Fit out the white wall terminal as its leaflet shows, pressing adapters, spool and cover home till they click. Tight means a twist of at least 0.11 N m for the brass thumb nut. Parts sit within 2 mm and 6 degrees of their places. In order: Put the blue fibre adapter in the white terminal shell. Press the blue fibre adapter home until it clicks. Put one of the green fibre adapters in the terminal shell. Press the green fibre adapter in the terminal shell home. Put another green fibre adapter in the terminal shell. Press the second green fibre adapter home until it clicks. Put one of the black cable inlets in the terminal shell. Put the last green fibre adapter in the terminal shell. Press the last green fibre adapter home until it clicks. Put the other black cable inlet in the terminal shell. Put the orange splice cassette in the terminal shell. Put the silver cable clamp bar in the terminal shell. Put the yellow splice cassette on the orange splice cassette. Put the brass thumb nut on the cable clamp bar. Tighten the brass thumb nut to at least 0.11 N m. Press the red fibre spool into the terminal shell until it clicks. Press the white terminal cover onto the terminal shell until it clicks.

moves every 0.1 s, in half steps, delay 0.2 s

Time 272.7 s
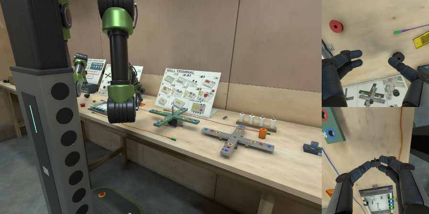C519 R463586498497600496437496422014t500483645i512517647m488513647e466556404 L349577593500600500440500580054t500536634i512465635m488465636e370559502

R458488600
R448492607498500504500
R441494607
R437496605498500501500
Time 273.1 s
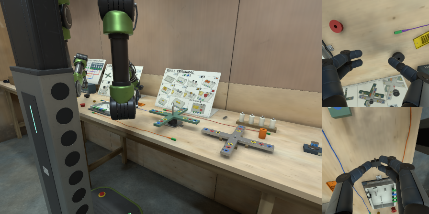C519 R457584514494600495438492422014t500483645i512517647m488512647e463559424 L349577593500600500440500580054t500536634i512465635m488465636e370559502

R432496602
R428498599502500499500
R424506593503500498500
R423520589504500495500
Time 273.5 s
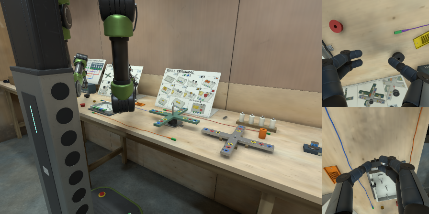C519 R447583529494600494438491422014t500483645i512517647m488512647e460559439 L349577593500600500440500580054t500536634i512465635m488465636e370559502

R431530576
R446536555503500498500
R465530534503500498500t500503499i500494498m500499499
R483520514
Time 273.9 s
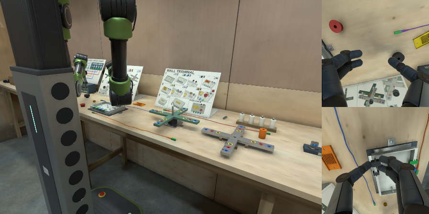C519 R435587544496600495438493422014t500483645i512517647m488512647e454555454 L349577593500600500440500580054t500536634i512465635m488465636e370559502

hold
hold
hold
hold
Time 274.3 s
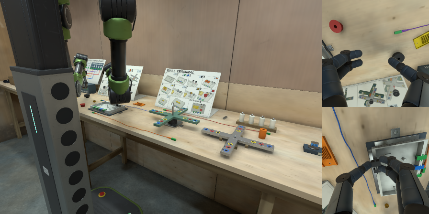C519 R432590547497600496438495422014t500483645i512517647m488512646e452554457 L349577593500600500440500580054t500536634i512465635m488465636e370559502

R500508500t500505499i500492498
R503516500
R503518500
R503516500
R502510499
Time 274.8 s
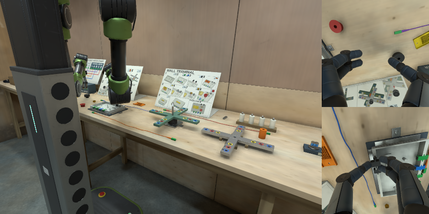C519 R432592547497600496438495422014t500483645i512516647m488512646e452554457 L349577593500600500440500580054t500536634i512465635m488465636e370559502

R500508497t500504499i500493498
Rt500503499i500494498
hold
Rt500504499i500493498
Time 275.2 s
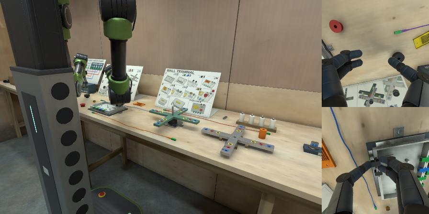C519 R432594547497600496438495422014t500483645i512516647m488512646e452554457 L349577593500600500440500580054t500536634i512465635m488465636e370559502

hold
Rt500505498i500493497
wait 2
R501496494i500493498
R500496493
hold
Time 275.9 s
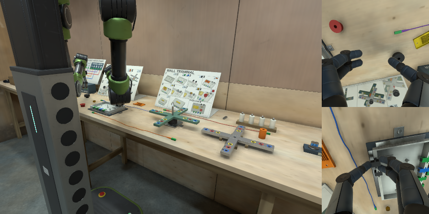C519 R432594547497600496438495422014t500483645i512516647m488512646e452554457 L349577593500600500440500580054t500536634i512465635m488465636e370559502

hold
R499500498
R499502498
R499504498
R500504497
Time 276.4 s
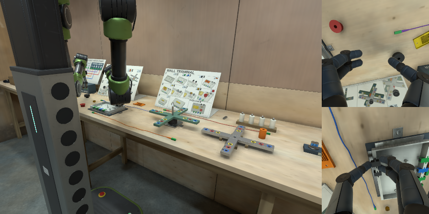C519 R432594547497600496438495422014t500483645i512516647m488512646e452555456 L349577593500600500440500580054t500536634i512465635m488465636e370559502

hold
hold
hold
R500504497
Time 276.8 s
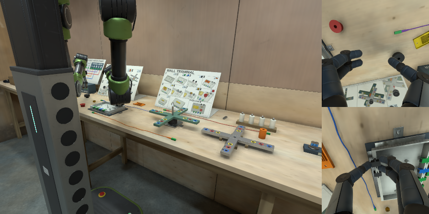C519 R432595547497600496438495422014t500483645i512516647m488512646e452555456 L349577593500600500440500580054t500536634i512465635m488465636e370559502

R500510497
R500514497
R500514497
R500512497
hold
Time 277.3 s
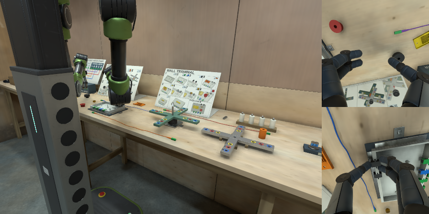C519 R432596547497600496438495422014t500483645i512516647m488513646e452555456 L349577593500600500440500580054t500536634i512465635m488465636e370559502

hold
hold
Rt500504499i500494498
Rt500501500i500498499m500499500
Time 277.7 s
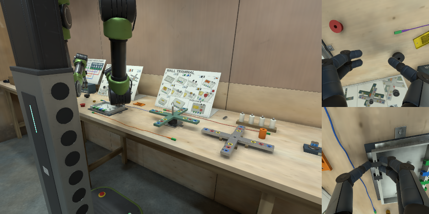C519 R432597547497600496438495422015t500482645i512517647m488513646e452555456 L349577593500600500440500580054t500536634i512465635m488465636e370559502

R500498497t500499500i500501500m500501500
Rt500498500i500502500m500502500
Rt500497500i500503500m500504500
Rt500496500i500504500m500505500
Rm500505500
Rt500499500
R499498498m500505501
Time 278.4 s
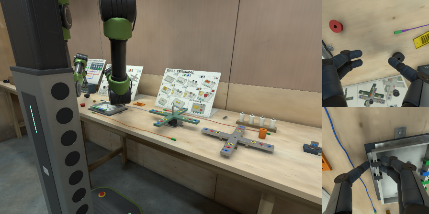C519 R432597547497600496438495422021t500479645i512520647m488515646e452555456 L349577593500600500440500580054t500536634i512465635m488465636e370559502

Rm500505501
Rm500506501
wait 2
R499492496
R499482496m500506502
R499470496
R500460497m500503501
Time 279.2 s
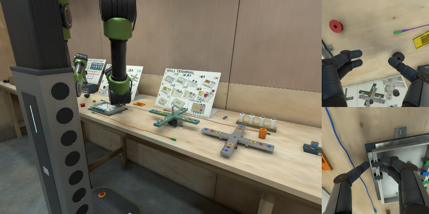C519 R432597547497600496438495422024t500478645i512522647m488518646e452555456 L349577593500600500440500580054t500536634i512465635m488465636e370559502

R502452499t500499500m500500499
R502448499m500499499
R502448499
R500454497498500501500
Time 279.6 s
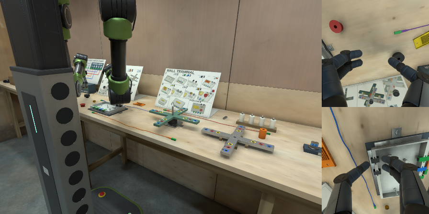C519 R432591547497600496438495422026t500478645i512522647m488522647e452554456 L349577593500600500440500580054t500536634i512465635m488465636e370559502

R500468497
hold
hold
hold
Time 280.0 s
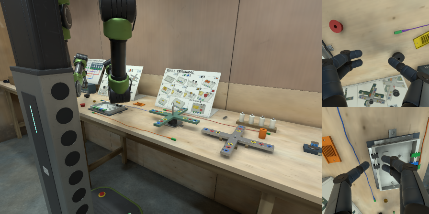C519 R432584547497600496438494422027t500478645i512522647m488522646e451554458 L349577593500600500440500580054t500536634i512465635m488465636e370559502

hold
Rt500497501i500502500m500502501
Rt500485504i500515503m500515504
Rt500467505i500533504m500529504
Rt500458500i500540501m500543500
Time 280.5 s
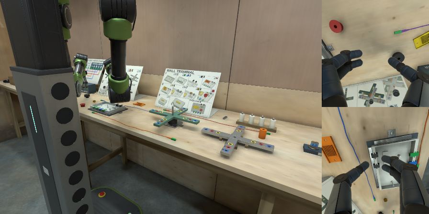C519 R432583547497600495438494422030t500476646i512523647m488523647e451554459 L349577593500600500440500580054t500536634i512465635m488465636e370559502

Rt500463496i500537496m500538496
Ri500523495
Rm500511497
hold
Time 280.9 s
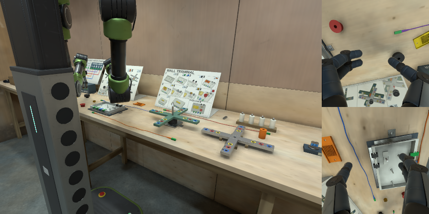C519 R432583547497600495438494422119t500431647i512567649m488567649e451554459 L349577593500600500440500580054t500536634i512465635m488465636e370559502

hold
R507498503502500499500t500508500i500492500m500491500
R514498510503500498500t500511500i500488500m500488500
R522498517t500511500i500489500m500489500
R528498522505498497500t500510499i500489499m500490499
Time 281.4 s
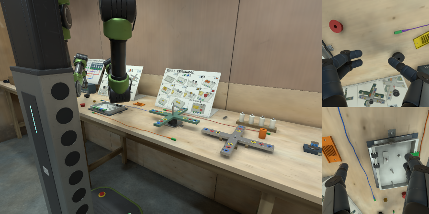C519 R432583547497600495438494422126t500428646i512571647m488571647e451554459 L349577593500600500440500580054t500536634i512465635m488465636e370559502

R533496526506498498500t500510500i500489500m500489500
R534496527506498498500t500510500i500488500m500489500
R534496527505500497500t500511500i500488499m500488500
R534498527505500497500t500510499i500488495m500488496
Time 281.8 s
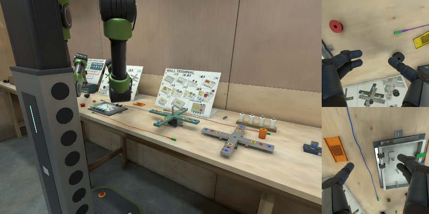C519 R436583551498600497438497421096t500442646i512555646m488556647e452553460 L349577593500600500440500580054t500536634i512465635m488465636e370559502

R533498526507500495500t500510494i500488489m500488491
R534498527t500511488i500494493m500494493
R533498526507498495500t500506493i500496494m500496493
R534498527t500504494m500498496
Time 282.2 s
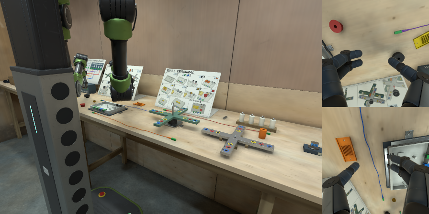C519 R442583556500600500438500421067t500455644i512539641m488540643e453553462 L349577593500600500440500580054t500536634i512465635m488465636e370559502

R536500526507500495500t500502501i500497498m500498499
R534500527507500495500t500501498i500500499m500499499
R533504526507500495500
R533508526507500495500t500500498m500500499
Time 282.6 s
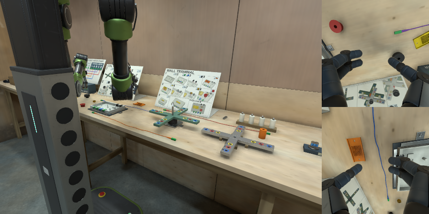C519 R448583561502600503439504421055t500463636i512535636m488536637e454552465 L349577593500600500440500580054t500536634i512465635m488465636e370559502

R531514523507498495500
R529520521507498495500
R525526519507498495500
R524530517507500495500
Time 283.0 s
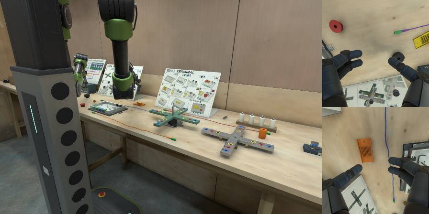C519 R453584566505600506439508421055t500463634i512535635m488535636e455551466 L349577593500600500440500580054t500536634i512465635m488465636e370559502

R522532517507500495500
R520532515507500495500
R518528512
R513522508503500498500
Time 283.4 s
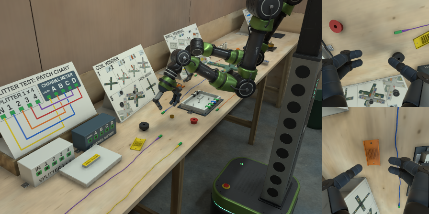C529 R531684674490599507581512442055t500463634i512535635m488536636e634646676 L510672565500600500422500438054t500536634i512465635m488465636e600653589

hold
R501504504
hold
hold
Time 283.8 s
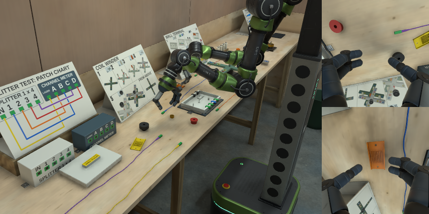C529 R529688676488599508580514442055t500463634i512535635m488536636e634646677 L510672565500600500422500438054t500536634i512465635m488465636e600653589

hold
R507478517
R510454537496502498500
R516426564495506496500
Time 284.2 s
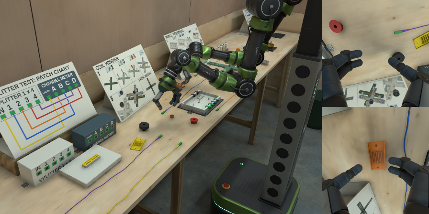C529 R529688677488599508580514442055t500463634i512535635m488536636e634646677 L510672565500600500422500438054t500536634i512465635m488465636e600653589

R519410583494508494500
R522400595494508492500
R526398600494508492500
R527396602494508492500
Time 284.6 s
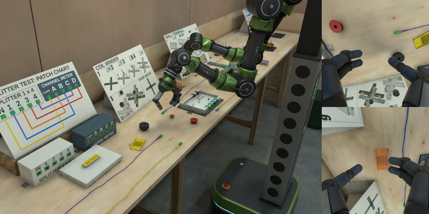C529 R531674689491599506579510439055t500463634i512535635m488536636e633645681 L510672565500600500422500438054t500536634i512465635m488465636e600653589

R527396602496508493500
R527398602496508493500
R527398602496508493500
R528398604496508493500
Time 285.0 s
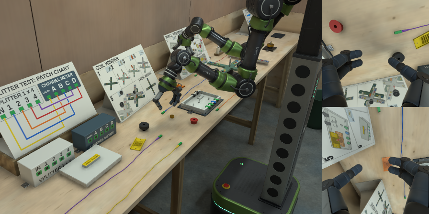C529 R535659703495600503576506436055t500463634i512535635m488536636e629644685 L510672565500600500422500438054t500536634i512465635m488465636e600653589

R529400601496508493500
R523414585
R519434564498504497500
R514460539
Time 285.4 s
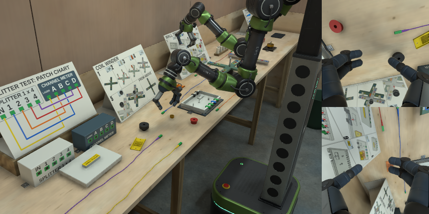C529 R539643720498600501574502432055t500463634i512535635m488536636e622639693 L510672565500600500422500438054t500536634i512465635m488465636e600653589

hold
hold
hold
hold
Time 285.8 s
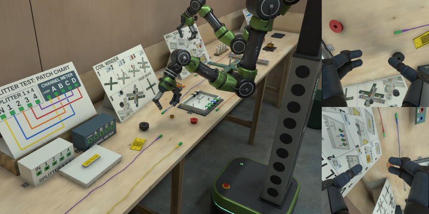C529 R540637727500600500573500431055t500463634i512535635m488536636e618636698 L510672565500600500422500438054t500536634i512465635m488465636e600653589

hold
Rt500496504i500504504m500505504
Rt500482510i500517510m500517510
Rt500473511i500529511m500528511
Rt500468506i500527507m500526507
Rt500479502i500521502m500521502
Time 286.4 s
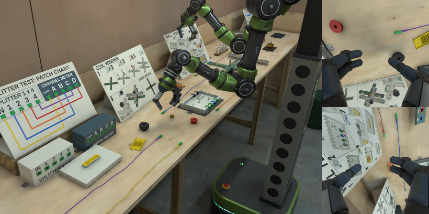C529 R540637727500600500573500431068t500457639i512542640m488543641e618636698 L510672565500600500422500438054t500536634i512465635m488465636e600653589

Rt500490500
Rt500497499m500505499
Rt500499500
R502500499t500504500i500496500m500496500
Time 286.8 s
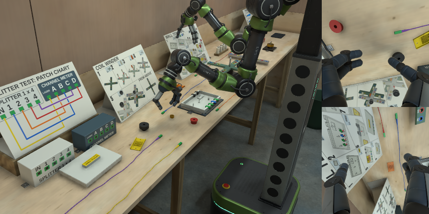C529 R540637727500600500573500431126t500426646i512574647m488574647e618636698 L510672565500600500422500438054t500536634i512465635m488465636e600653589

R501508490t500512500i500488500m500488500 L499500506500494500500
R497520478500498500500 L494500513500490500500
R493534464t500510499i500490499m500490499 L488502522500484500500
R489544454500496500500t500511499i500490499m500490499 L483502525500480500500
R489548447499496498500t500512500i500489500m500489500 L479502530500476500500
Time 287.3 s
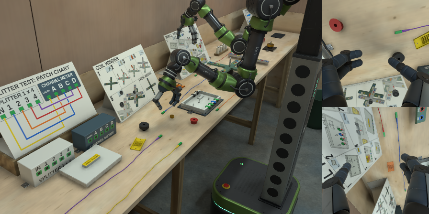C529 R540638725500600500573500431111t500435646i512563647m488563647e619636697 L509672566500600501423501436054t500536634i512465635m488465636e600653590

R488552446499496498500t500512500i500488500m500488500 L480504532500476500500
R490552445499496498500t500513500i500488500m500488500 L479504533500474500500
R488552446498496501500t500512500i500488500m500488500 L480504532500474500500
R490552444498494501500t500502500i500499500m500499500 L480502532500474500500
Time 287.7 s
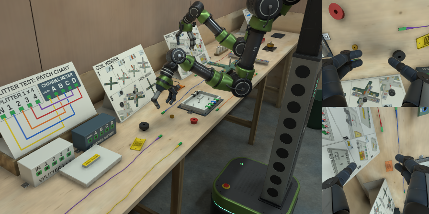C529 R538647716501600500574499433081t500450645i512549647m488549647e622639692 L506673571500600500433501426054t500536634i512465635m488465636e595652590

R488552446t500505500i500496500m500496500 L480502532500476500500
R490552445500494500500t500501500i500499500m500499500 L480502532498476501500
R490552444t500504500i500496500m500496500 L479504533498476501500
R490552445499496498500t500503500i500497500m500497500 L479504533500474500500
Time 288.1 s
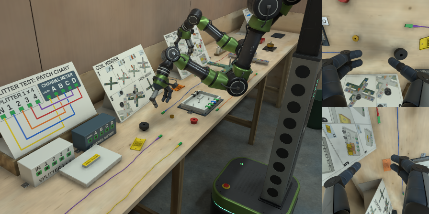C529 R536654708501600499576499435068t500457645i512543647m488543647e624640689 L502673576500600501443501418054t500536634i512465635m488465636e592652591

R490550445497496499500i500498500m500498500 L479504533500474500500
R488550446497494499500t500506499i500495499m500495499 L480504532500474500500
R490552445t500502500i500499500m500499500 L480504532500476500500
R491552446500496500500t500499500i500499500m500499500 L480502532500476500500
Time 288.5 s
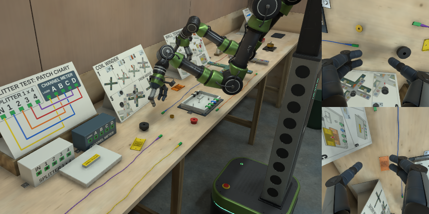C529 R533664698502600499578498437060t500462645i512539647m488539647e626642685 L498675582500600500457500410054t500536634i512465635m488465636e585650593

R491552446500496500500 L482502534500476500500
R489552447500494500500 L482502534500476500500
R489554447 L480502532500476500500
R490554449498496501500 L482502531500476500500
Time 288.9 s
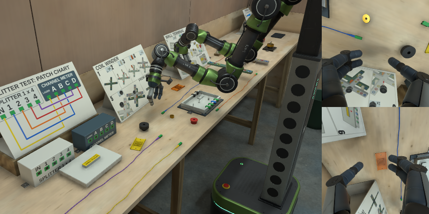C529 R531673689502600499580497439058t500462645i512538646m488537646e626642682 L494676587500600500470500405054t500536634i512465635m488465636e580648595

R491554451498496501500 L483502528498478501500
R494546458 L487502523498482501500
R496536469 L491500518500486500500
R498520482500498500500 L496500512
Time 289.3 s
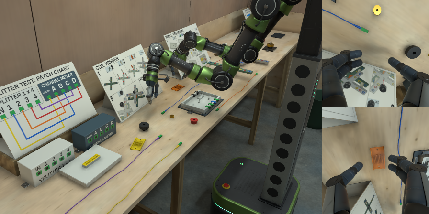C529 R529681681502600498581497441058t500462645i512538646m488537646e627642679 L491676592500600500482500402054t500536634i512465635m488465636e576647597

R502510492
hold
hold
R503498501
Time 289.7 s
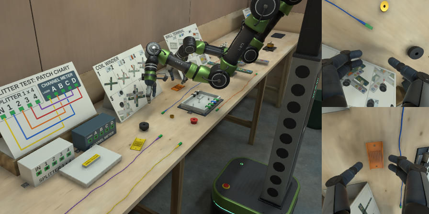C529 R528686677503600498582497442058t500462645i512538646m488537646e626642678 L490677594500600500488500401054t500536634i512465635m488465636e574646598

hold
hold
hold
R501496502
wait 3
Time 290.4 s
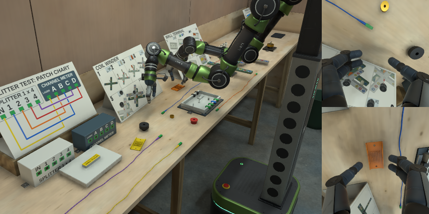C529 R528686677503600498582497442058t500462645i512538646m488537646e626642678 L490677594500600500488500401054t500536634i512465635m488465636e574646598

R503510501
R504520499
R506530501497500499500
R506530501
R506530501
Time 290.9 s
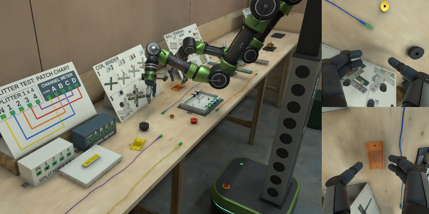C529 R528687677503600498582497442058t500462645i512538646m488537646e626642678 L490677594500600500488500401054t500536634i512465635m488465636e574646598

R504526499500500500500
R503522498
R502518499
hold
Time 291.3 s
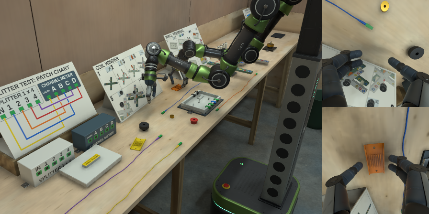C529 R529693677503600497582496442058t500462645i512538646m488537646e627642678 L490677594500600500488500401054t500536634i512465635m488465636e574646598

hold
hold
Rt500504500i500496500m500496500
Rt500505500i500495500m500495500
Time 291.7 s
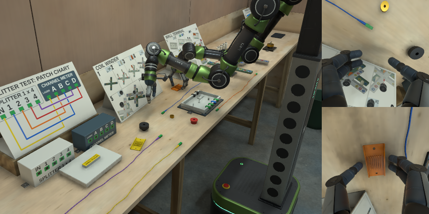C529 R529695677503600498582496442058t500462645i512538646m488537646e627642678 L490677594500600500488500401054t500536634i512465635m488465636e574646598

Rt500505500i500495500m500495500
Rt500505500i500495500m500495500
Rt500505500i500495500m500495500
Rt500505500i500495500m500495500
Rt500505500i500495500m500495500
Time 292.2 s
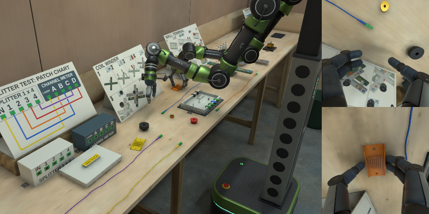C529 R529695677503600498582496442047t500467645i512532647m488532647e627642678 L490677594500600500488500401054t500536634i512465635m488465636e574646598

Rt500501500i500499500m500499500
Rt500503499i500498499m500498499
hold
Rt500504499i500497499m500497499
Ri500497500
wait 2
R501498502500514500500
R498498504500528500500
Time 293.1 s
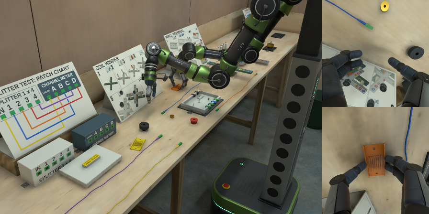C529 R529695677503600498582496442041t500471645i512529647m488529646e627642678 L490677594500600500488500401054t500536634i512465635m488465636e574646598

R496498505500538500500
R494498506501542502500
R496498505501544502500
R496498505501544502500
